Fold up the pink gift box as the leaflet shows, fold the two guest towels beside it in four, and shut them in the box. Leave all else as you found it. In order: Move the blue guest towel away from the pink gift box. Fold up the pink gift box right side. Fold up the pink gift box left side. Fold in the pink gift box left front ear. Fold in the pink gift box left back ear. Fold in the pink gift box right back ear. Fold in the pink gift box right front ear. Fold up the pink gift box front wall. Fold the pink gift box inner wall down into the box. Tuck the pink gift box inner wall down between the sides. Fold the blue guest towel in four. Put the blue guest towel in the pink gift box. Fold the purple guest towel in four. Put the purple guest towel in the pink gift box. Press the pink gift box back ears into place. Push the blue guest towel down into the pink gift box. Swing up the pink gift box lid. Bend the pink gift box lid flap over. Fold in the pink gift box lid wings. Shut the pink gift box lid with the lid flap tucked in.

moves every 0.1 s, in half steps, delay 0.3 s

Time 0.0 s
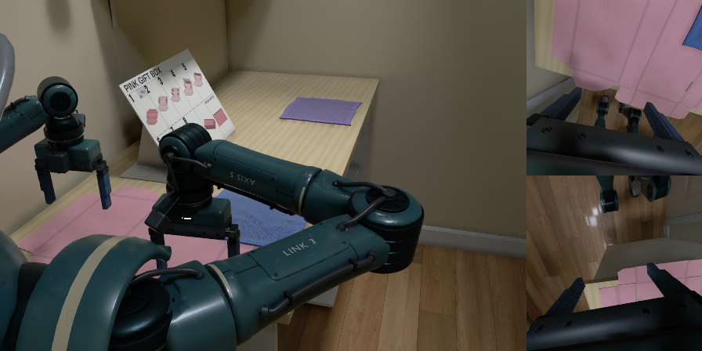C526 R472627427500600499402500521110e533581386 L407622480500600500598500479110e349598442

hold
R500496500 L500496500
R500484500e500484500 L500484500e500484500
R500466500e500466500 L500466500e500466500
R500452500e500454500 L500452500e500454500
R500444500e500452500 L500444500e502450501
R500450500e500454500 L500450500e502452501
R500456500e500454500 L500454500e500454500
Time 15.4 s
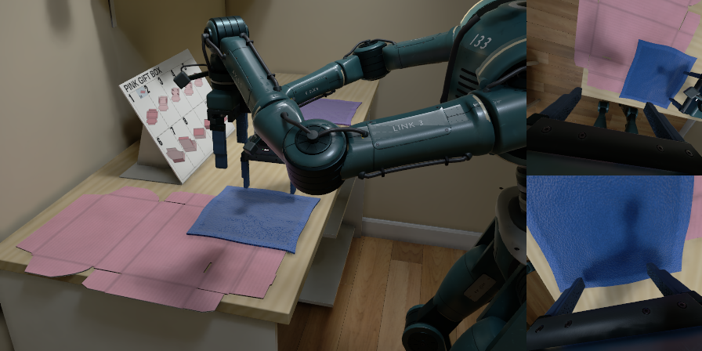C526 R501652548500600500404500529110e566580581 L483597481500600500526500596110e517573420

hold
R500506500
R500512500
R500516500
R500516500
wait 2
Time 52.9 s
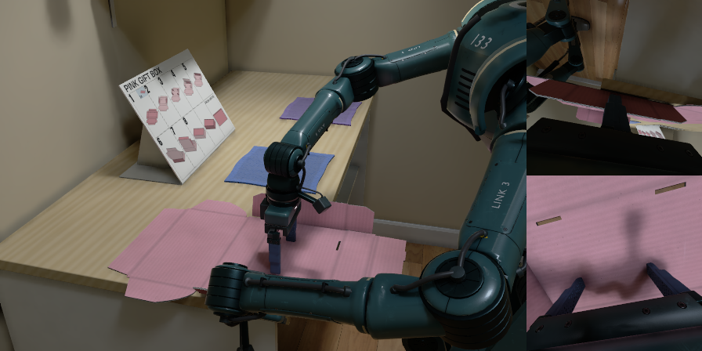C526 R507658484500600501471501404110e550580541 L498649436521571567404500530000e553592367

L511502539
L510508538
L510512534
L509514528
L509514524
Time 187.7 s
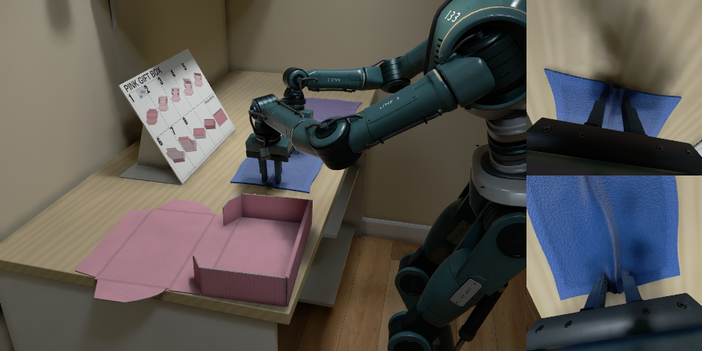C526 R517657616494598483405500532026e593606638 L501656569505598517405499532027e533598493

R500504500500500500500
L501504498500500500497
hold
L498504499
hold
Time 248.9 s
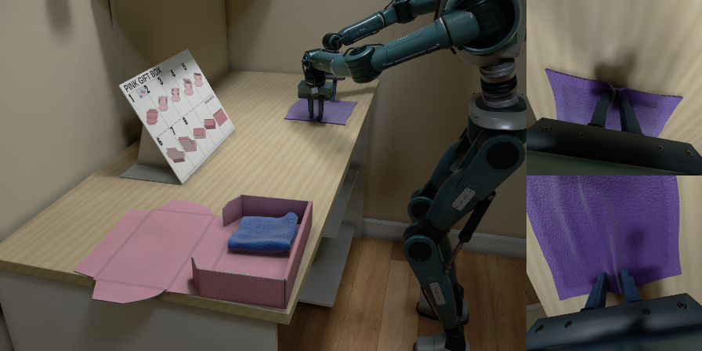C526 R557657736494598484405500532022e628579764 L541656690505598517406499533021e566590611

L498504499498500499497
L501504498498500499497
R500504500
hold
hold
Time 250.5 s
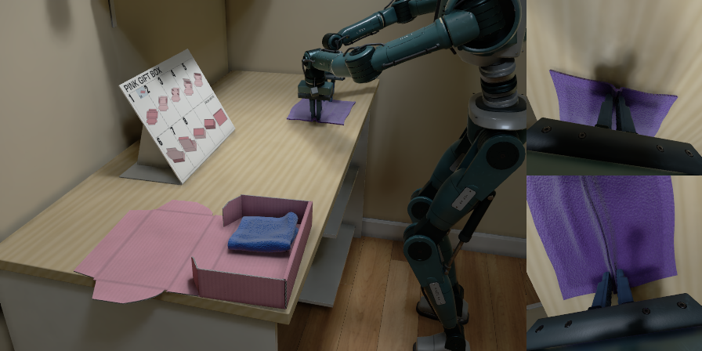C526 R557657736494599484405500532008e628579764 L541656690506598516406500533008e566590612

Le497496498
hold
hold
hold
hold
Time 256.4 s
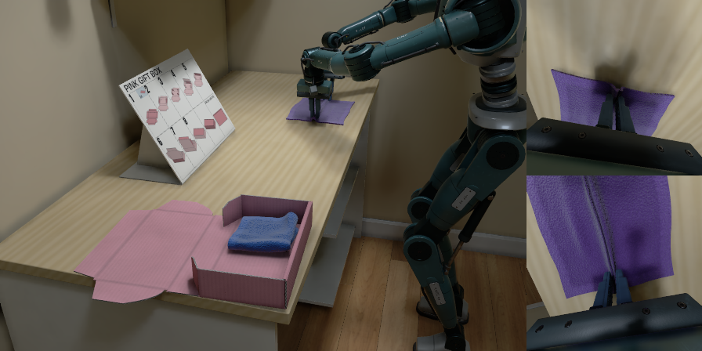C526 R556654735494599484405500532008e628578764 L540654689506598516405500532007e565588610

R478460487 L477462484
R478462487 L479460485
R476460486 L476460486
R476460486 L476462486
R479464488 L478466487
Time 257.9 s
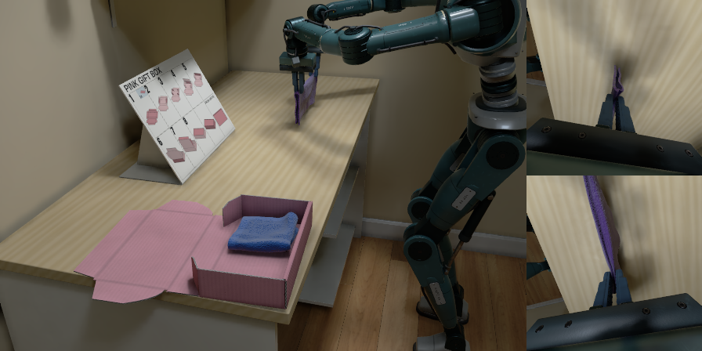C526 R541629726494599484405500533008e615568757 L525628679506598516405500532007e559575605

hold
hold
hold
hold
hold
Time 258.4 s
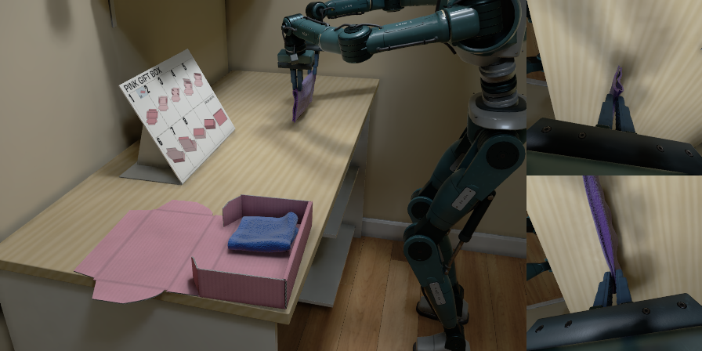C526 R541628726494599484405500532008e615568756 L524627679506598516405500532007e559575605

hold
hold
hold
hold
hold
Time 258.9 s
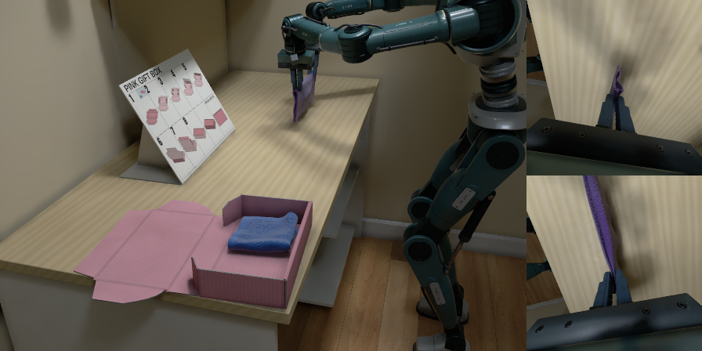C526 R541628726494599484405500532008e615568756 L524627679506598516405500532007e559575605

hold
hold
hold
hold
hold
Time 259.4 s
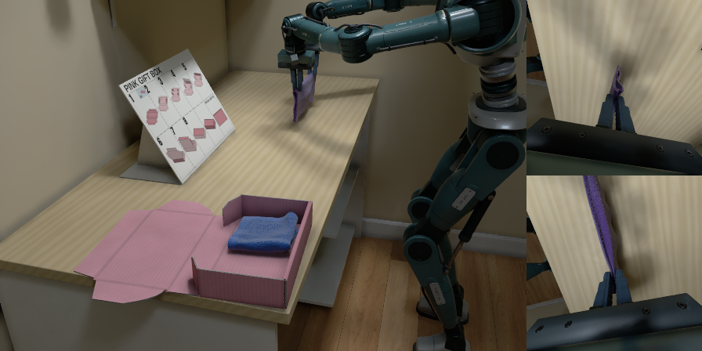C526 R541628726494599484405500532008e615568756 L524627679506598516405500532007e559575605

hold
hold
hold
hold
hold
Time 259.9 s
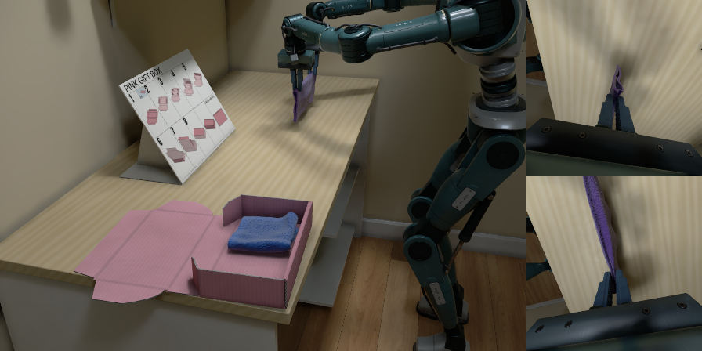C526 R541628726494599484405500532008e615568756 L524627679506598516405500532007e559575605

R504508500501500503500 L504508498501500503500
R508516498502500508500 L509516496503500507500
R511520497504500509500 L512520496504500509500
R511518497504500509500 L510518495503500511500
R515520495503500511500 L515520495503500511500
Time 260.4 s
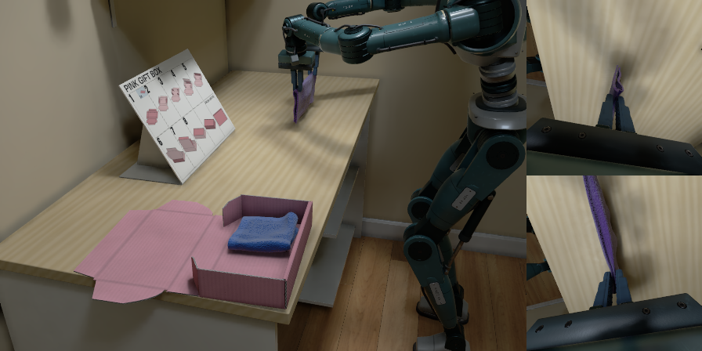C526 R542630726492598485405497532008e616568758 L525629679504598517405498532007e559576603

R520522494503500514500 L520522494504500512500
R523520493503500514500 L523520493504500512500
R523520493504500512500 L524520491506500513500
R523520493504500512500 L521520492505500515500
R521520492505500515500e525500517 L521522492503500514500
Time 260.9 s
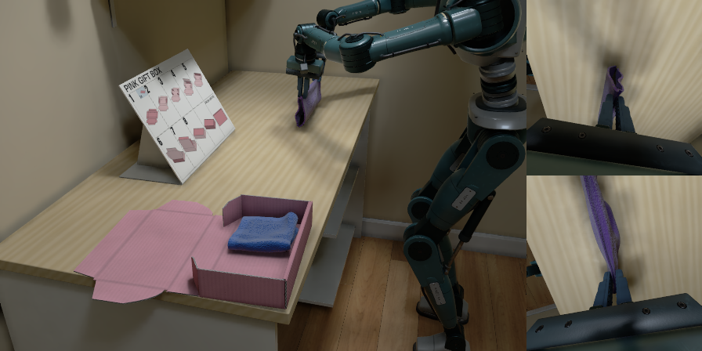C526 R546635724481597488406486532008e623571762 L530634678493598521406487532007e559580595

R523522493505500515500 L524520491505500515500e502508473
R526522492505500515500 L527522490505500515500
R526522492505500515500 L527522490505500515500
R526524492505500515500 L526524492505500515500
R524524491505500515500 L524522491505500515500
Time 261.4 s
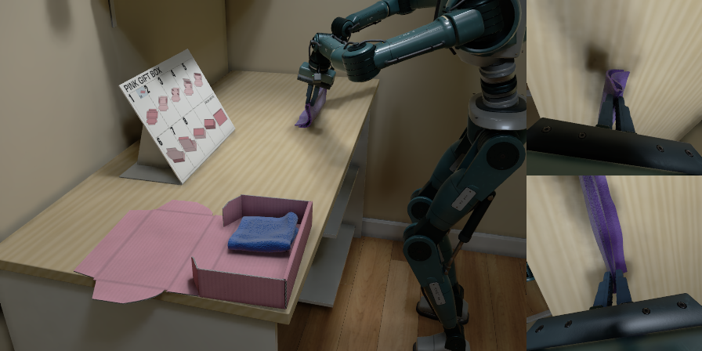C526 R552640722469595492409473531008e629572767 L536639675481595525409473531007e560583587

R524522491505500515500 L527524490505500515500e515530479
R524520491505500515500 L524520491505500515500e521540480
R526520492504500512500 L523518493505500515500e525546482
R524518491504500512500 L521518492503500514500e526546483
R523520493504500512500 L521518492504500512500e528544484
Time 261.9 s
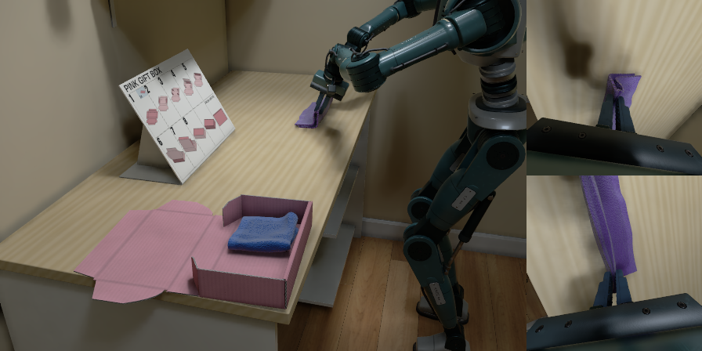C526 R559646720457590497413460530008e636576769 L542645673469590529413460530007e564590582

R521518492504500512500 L521518492504500512500e533544485
R521518492503500511500 L521518492504500512500e534544486
R520514494503500511500 L520514494503500511500e529538487
R517512494502500508500 L517510494502500508500e522528490
R515510495503500507500 L515508495502500508500e521522492
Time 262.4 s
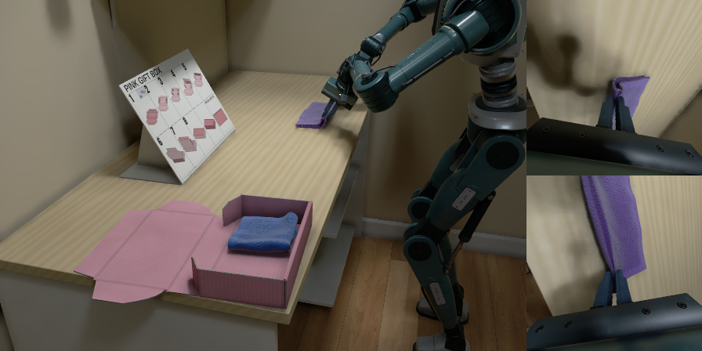C526 R564651717447585500418450528008e641580770 L548650671459585533418450528007e572602577

R515510495501500505500 L515510495503500507500e522522490
R515508495501500505500 L515510495503500507500e521522492
R515508495501500505500 L515508495501500505500e521520492
R508504498502500504500 Le514512497
L503502499501500503500
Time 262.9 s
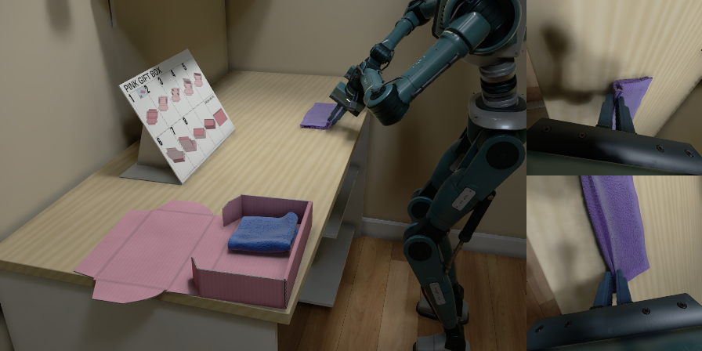C526 R569654716442582501422444527008e644583770 L552653670454582535422444527007e577608575

hold
hold
R497498501500500500503 L499498502500500500504
R496496502500500500514 L496496502500500500515e506508501
R493494503 L495494501e511512502
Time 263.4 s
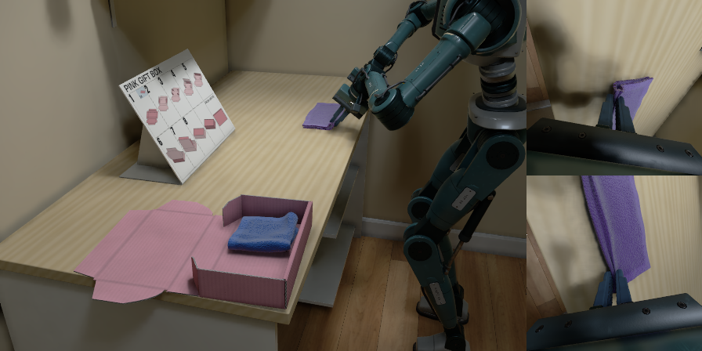C526 R570654716441581502422443527008e645584770 L553653669452581535423442527007e579610574

R496494502500500500505 L496494500500500500505e511512502
R505490499 L504490498e512510500
R515486495 L515486495500500500503e514512497
R519482492 L520482494e514512497
R520482494500500500505 L520480494500500500503e514512497
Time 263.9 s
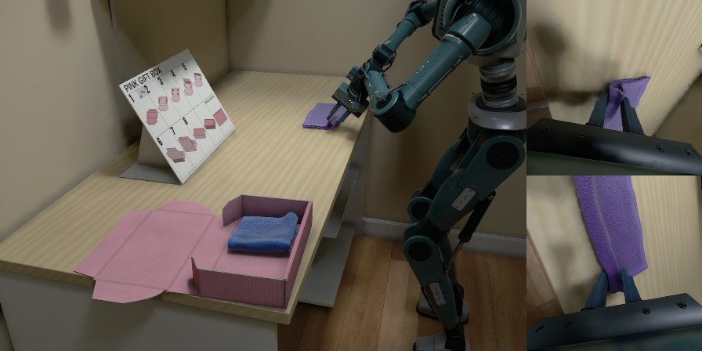C526 R569653716441581502422443527025e645583770 L553652669452581535423443527024e582612575

R520482494 L520482494e515512498
R519482492 L517484494e514512499
R512490496 L512490496e510508499
hold
hold
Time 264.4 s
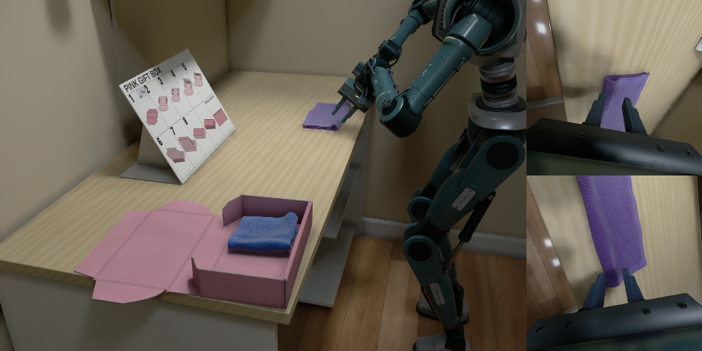C526 R574648714441581502422443527030e647582772 L558647668452581535423443527030e585616574

R500500500
hold
hold
hold
R498498499
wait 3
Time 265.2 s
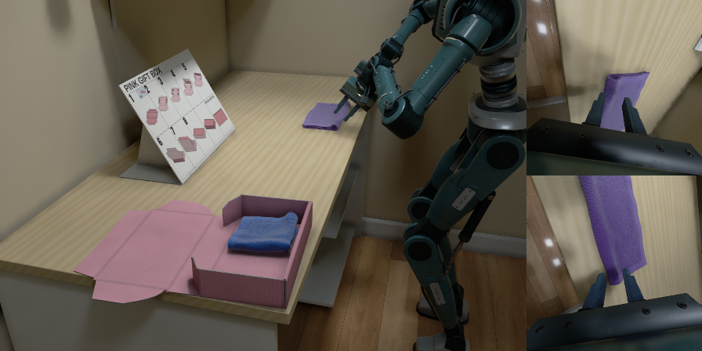C526 R575647714441581502422443527030e648581772 L559647667452581535423443527030e586616574

R489498503494512494503 L502498501493510500503e501502505
R478494505488524488505 L504496500486522501505e501504510
R473492507486528485500 L504496500481528500500
R473492507486528485503 L504496500482528503500
R473492507486530485500 L504494500482526503500
R474492505486530485500 L504494500482526503505
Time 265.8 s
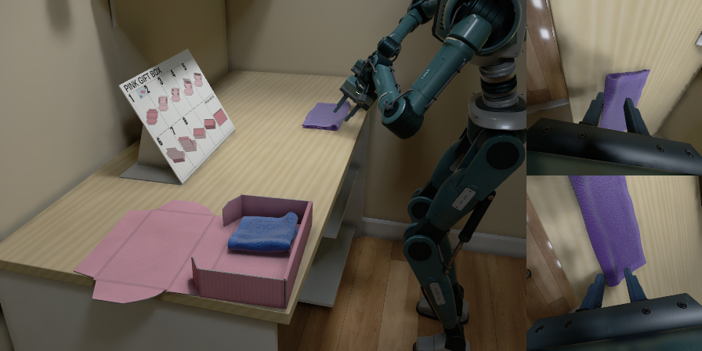C526 R572647715446584503423449538035e643581771 L559646667456583534426445538035e585616575

R473492507486528485500 L504496500481528500500
R473492507486528485505 L506496501481528500500
R473492507486528485500 L503494502481526500500
R472492504486528485500 L504496500483526501505
R472492504486528485500 L506496501483528501500
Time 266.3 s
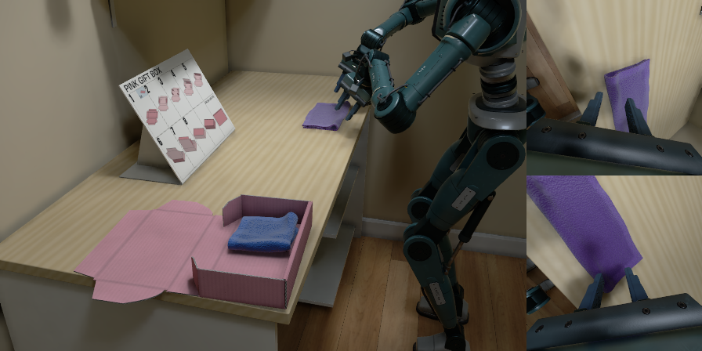C526 R565645716459591505430466563042e636581767 L560645668462588530440452564040e580612578

R474492505486528485505 L506496501482528503500e477478514
R474492508486528485500 L503494502480526502500
R473492507486528485500 L504494500481526500505
R473492507486528485500 L504496500481526500500
R474494505488528486500 L505498503483528501500
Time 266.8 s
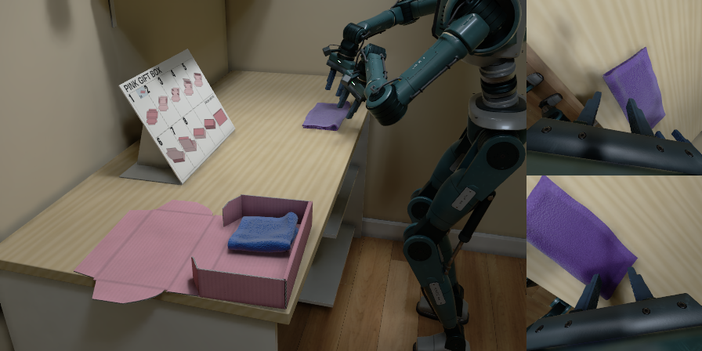C526 R558642718474596501445484582048e629581764 L562644668467591524459463583045e574607581

R476500497492530486500 L503500514484528500500
R479504488496530484503 L502502524485530498500
R481508481499530483500 L500506531486530496500
R482508480499530483500 L502506532486530496500
R481510481499532483500 L502506532486530496500
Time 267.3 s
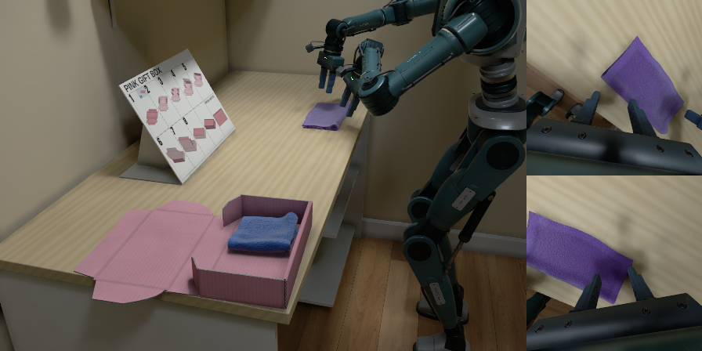C526 R551641718487599496468499595048e621581758 L563643670471594516481478596050e571603588

R481508481499532483500 L500506531486530496500
R481508481500530484500 L500506531487530495500
R482508480499530486500 L500506531489528496500e492480540
R482508480498530485500 L499506529492522498500
R482510480498530485500 L497506528494514499500
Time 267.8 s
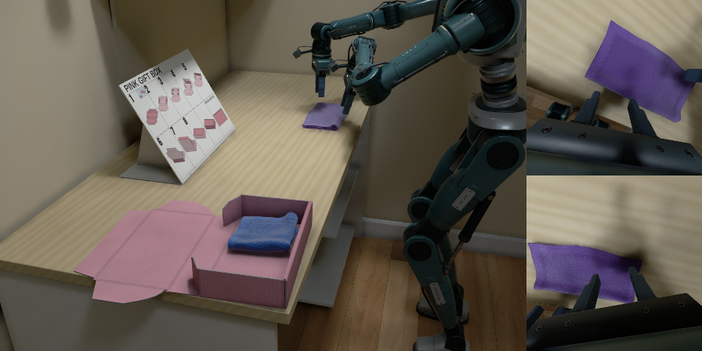C526 R546644713502600496496504600051e610582747 L563645678479597510508491599050e569600598

R487510476500522488500 L497508528496510500500
R491512472502516492500 L495508527498508499500
R497512470503512495500 L496508526498508499500
R498514468502512497500 L495508527497508498500
R496514467502512497500 L497510528496510500500
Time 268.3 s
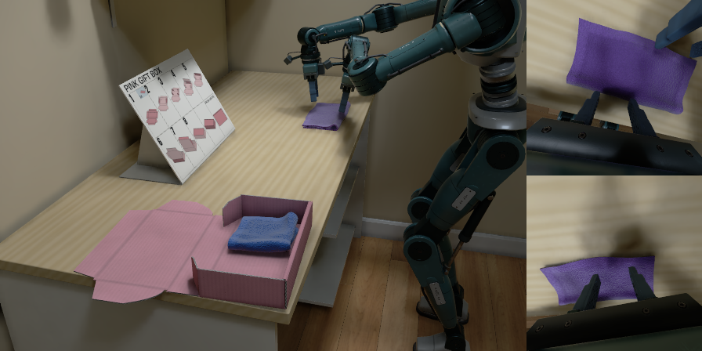C526 R542646707513599494520503598051e603583735 L562646686482598507524497597050e568597607

R497512470502512497500 L498508527497508501500
R498506480 L498504515498506499500
hold
hold
hold
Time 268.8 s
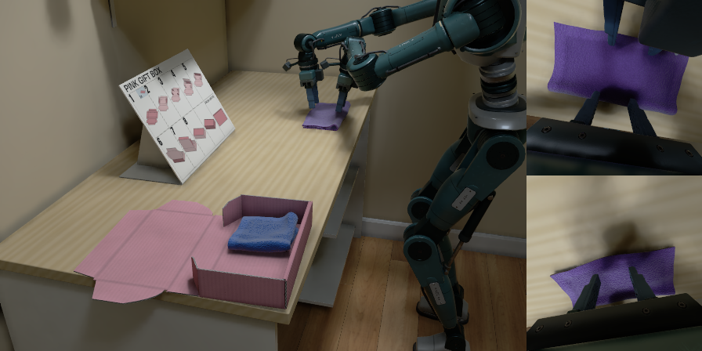C526 R541649699517598494531500595051e601584729 L562649693483598505531500595050e570596614

R500510500 L500510500
R500520500 L500520500
R498526499 L500526500
R499524497 L500524500
R499524497 L501524498
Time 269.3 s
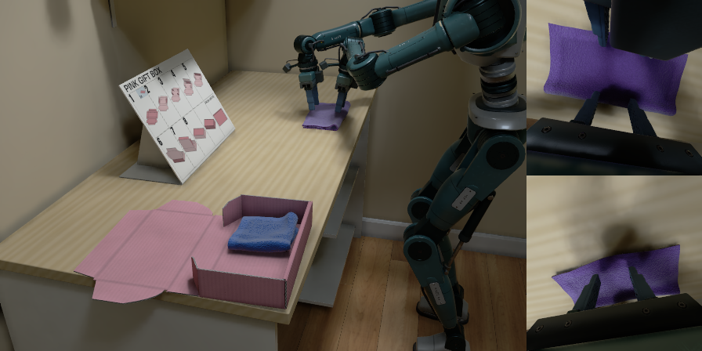C526 R541651699516598494531500595051e601585728 L561651693484599505532500595050e570597614

R501522498 L501522498
R500514500 L498514499
R500506500500500500497
hold
hold
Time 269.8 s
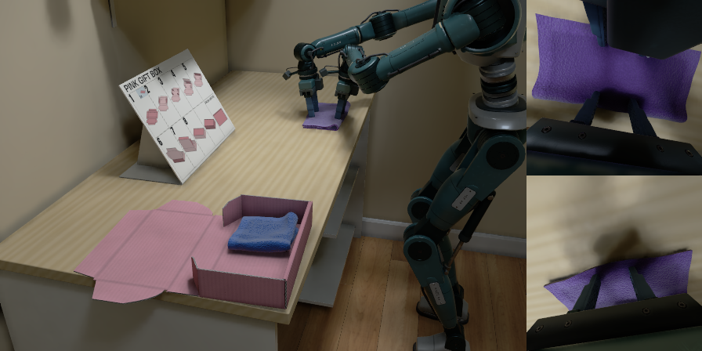C526 R541657699516598494531500595051e601587726 L561655693484599506532500595050e572599614

R500502500
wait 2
R500502500500500500497 L501506498500498500497
hold
L499506497500500500497
hold
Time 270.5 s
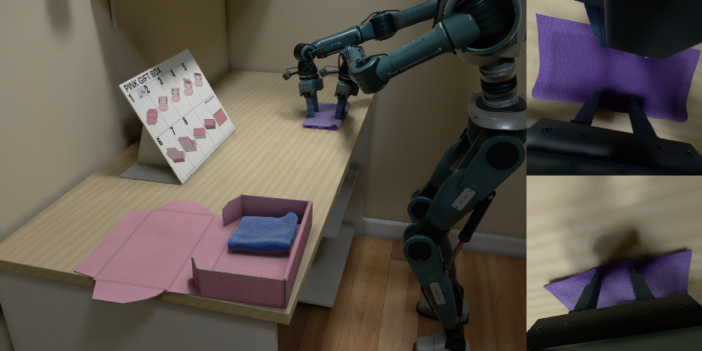C526 R541657699516598494531500595045e601587726 L561656693484598506532500595047e572599614

hold
hold
R500502500500502500494 L500504500498498499497
L500504500498498499497
L500504500500500500497
hold
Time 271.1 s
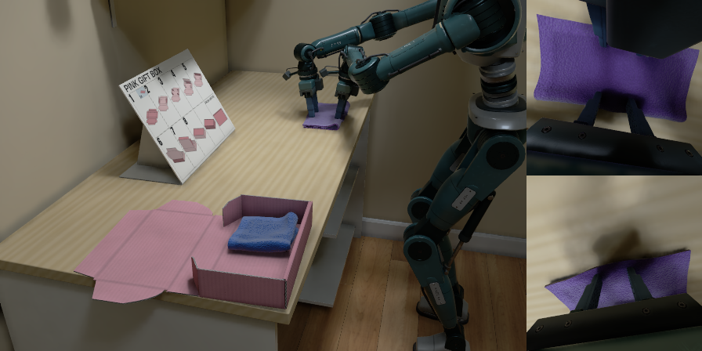C526 R541657699516599494531500595045e601587726 L561656693483598506532500595042e572599614

hold
hold
R499502502500500500495 L499506497498500499497
hold
L500504500500500500497
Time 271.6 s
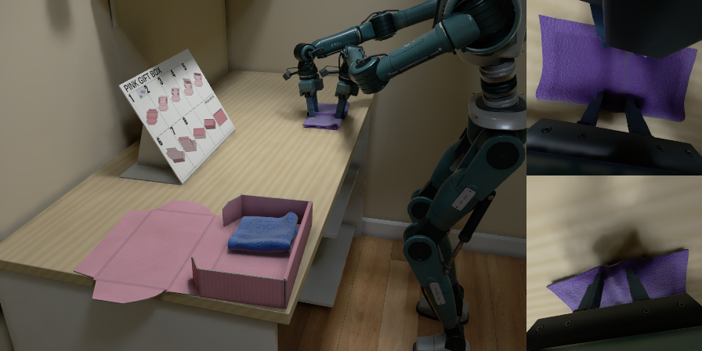C526 R541657699516599494532500595039e601587726 L561656693483598506532500595039e572599614

hold
hold
hold
R500502500500500500495 L499506497498498499497
hold
L501504498501500498497
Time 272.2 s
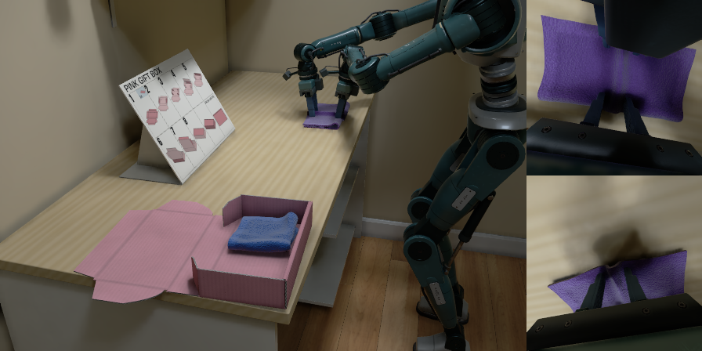C526 R541657699516599494532500595035e601587726 L561656693483598506532500595034e572599614

hold
R499502502500500500495 L500506500498500499497
hold
L500504500500500500497
hold
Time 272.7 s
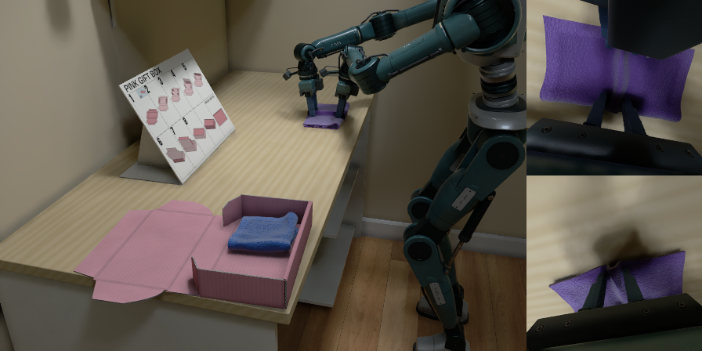C526 R541657699516598494532500595026e601587726 L561656693484598506532499595026e572599614

R500502500500500500495 L499506497500500500497
hold
L501504498498500499497
hold
R500502500500500500494 L500504500498498499497
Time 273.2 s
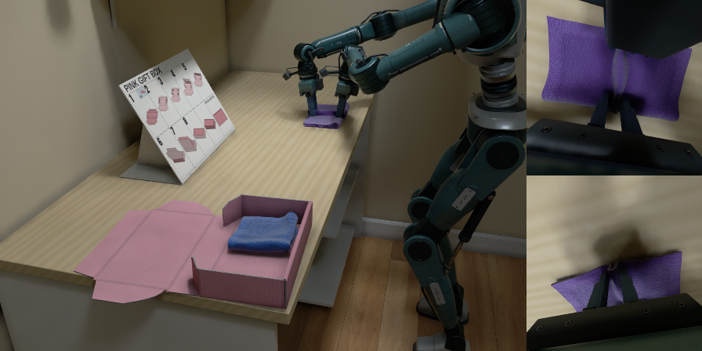C526 R541657699516598494531500595020e601587726 L561656693483598506532500595021e572599614

hold
L499504497500500500497
hold
L499506497
hold
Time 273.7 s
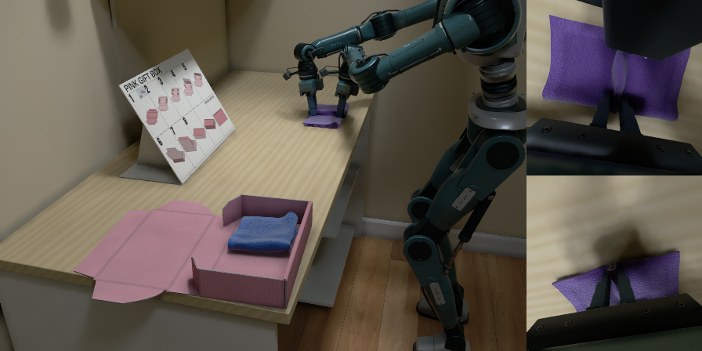C526 R541657699516598494531500595015e601587726 L561655693483598505531500595016e572599614

R497502501500500500495 L501504498498500499497
hold
L498506499500498500497
L499506497500498500497
R500502500500500500496 L501504498499500497497
R500502500500500500496 L501506498499500497497
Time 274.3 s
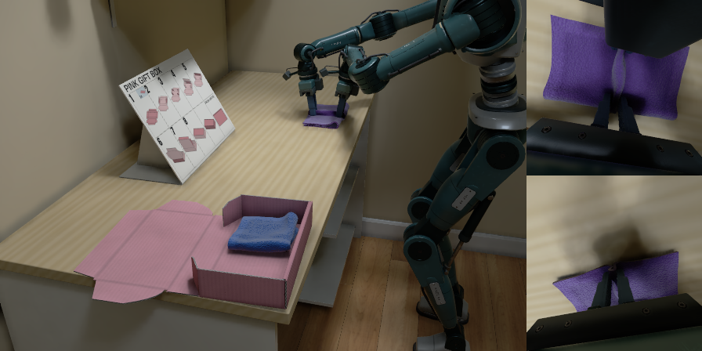C526 R541657699517598494531500595011e601587726 L561655693483598506532500595015e572599614

L501504498498500499497
L501504498500500500497
L500506500500500500497
L501506498498500499497
L501504498498500499497
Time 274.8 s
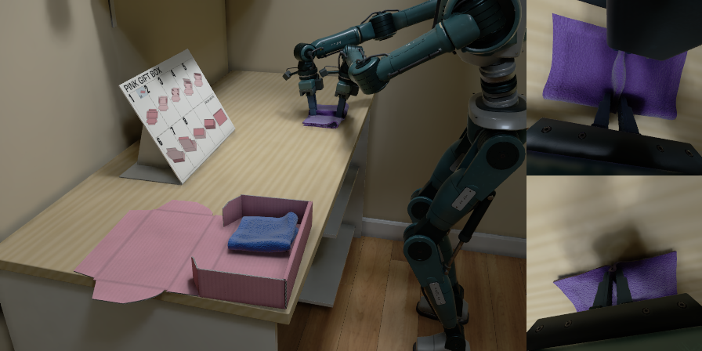C526 R541656699517598494531500595009e601587726 L561655693483598506532500595014e572599614

L501504498500500500497
L499504497500498500497
L501506498498498499497
L501506498498500499497
L501504498498500499497
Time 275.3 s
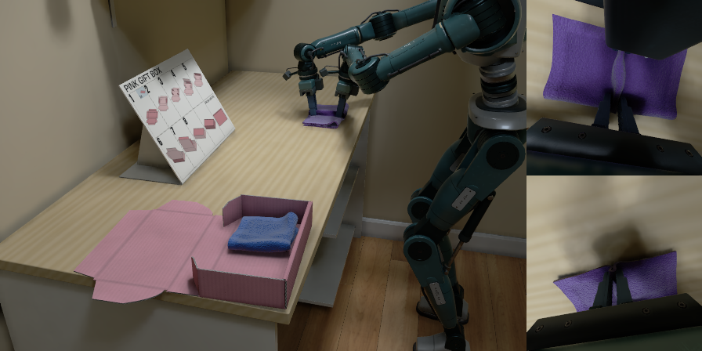C526 R541656699517598494531500595009e601587726 L561655693483598506532500595014e572599614

L501504498501500498497
L501506498501500498497
L501506498498500499497
L501504498498500499497
L501504498498500499497
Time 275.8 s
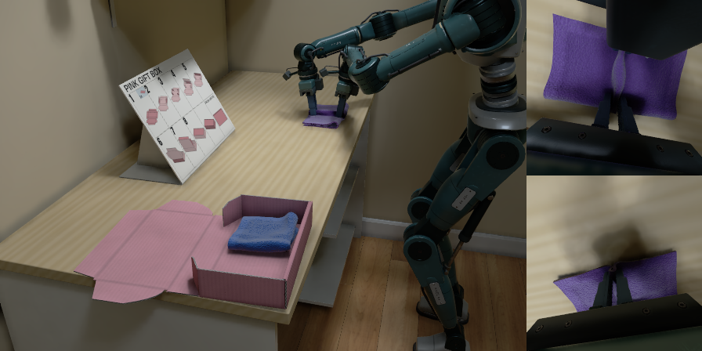C526 R541656699517598494531500595009e601587726 L561655693483598506532499595014e572599614

L501506498500500500497
L501506498500498500497e497496501
hold
hold
hold
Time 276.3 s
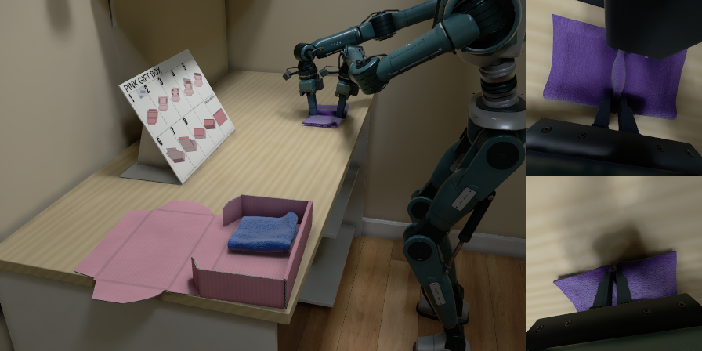C526 R541656699517598494531500595009e601586726 L561655693483598506531500595014e571599614

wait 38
R499494502 L501496498
R499484502 L499486497
R499476502 L498478499498500499497
R498474499 L498476499498500499497
R500476500 L499476502500500500497
R501476498 L500474500
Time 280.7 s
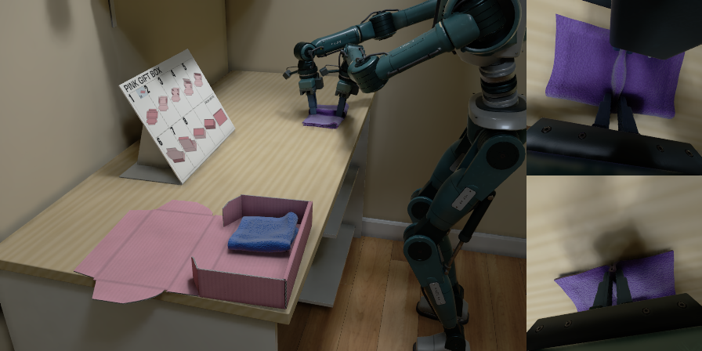C526 R541654699517598494531500595009e601585727 L561654692483598506531500595012e571597614

R501466494 L501466494500500500497
R504456489 L504458489
R505452487500498500500 L504454486
R504454486 L504452486500498500500
R504454486 L504452486
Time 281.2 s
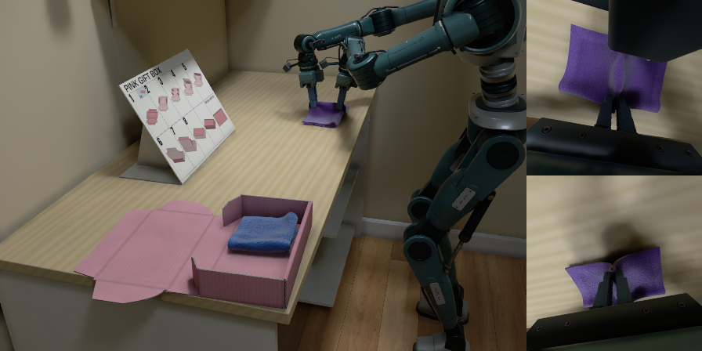C526 R541647698516598494531500595009e601582730 L561646692483598506531500595009e569595613

R505452484 L504452486
R505452484500498500500 L505454487498498499500e487478495
R506454483 L505454484
R509458470 L506458471497498501500e484476481
R509462454497498501500 L508462456496498502500e477464468
